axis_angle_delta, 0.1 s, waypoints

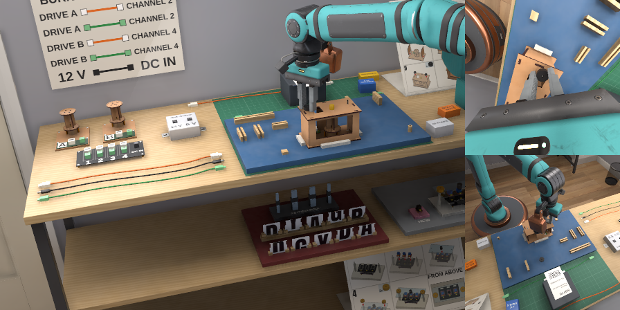R 502 458 120, 0 1 -100, 55 83 1, 22. Camera -995 382 808, 86 17 -48, 15 -99 -8

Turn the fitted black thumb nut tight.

position: 0.0 0.0 -0.2; rotation: -0.02 0.01 -1.00 24.1; gripper: 0.0
